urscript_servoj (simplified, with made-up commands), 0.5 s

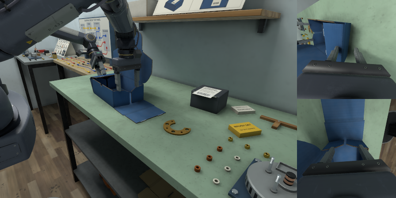R joints 12 53 40 85 -55 70 -41, 528 -116 87, 0 0 -100, -100 6 0, 79. L joints 35 59 45 74 -20 64 -1, 559 167 75, -5 -64 -76, 7 76 -65, 50. Torso joints 546. Base. Camera 120 -695 315, 62 68 -38, 74 -67 0
right: servoj([0.2179, 0.9207, 0.6982, 1.4885, -0.9584, 1.2149, -0.7145])
right: rq_move(72)
left: servoj([0.6194, 1.0361, 0.7908, 1.2848, -0.3539, 1.1182, -0.0089])
left: rq_move(139)
set_torso([0.546])
set_base([0.000, 0.000, 0.0000])

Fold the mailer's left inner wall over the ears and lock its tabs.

right: servoj([0.2193, 0.9324, 0.6903, 1.4931, -0.9676, 1.1999, -0.7096])
right: rq_move(71)
left: servoj([0.3449, 0.8591, 0.6241, 1.5220, -0.5845, 0.7937, 0.3772])
left: rq_move(140)
set_base([0.000, 0.000, -0.0003])
